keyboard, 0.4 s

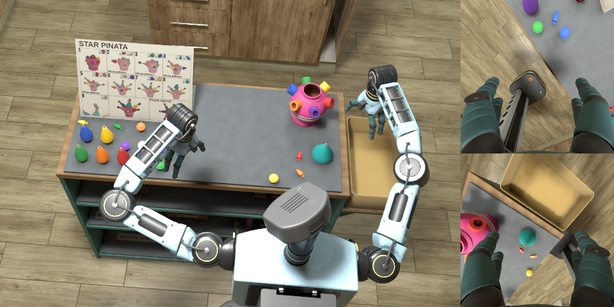R 508 1463 1047, 0 100 0, 51 0 -86, 112, tips 19 -66 131, 19 66 131, -19 66 131, -19 -66 131. L -86 1482 891, 0 100 0, 64 0 77, 112, tips 19 66 131, 19 -66 131, -19 -66 131, -19 66 131. Base. Camera 2566, 3 85 52, 100 -4 0

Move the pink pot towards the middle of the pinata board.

R> a1 r1 L> a1 B 80 79 0.6
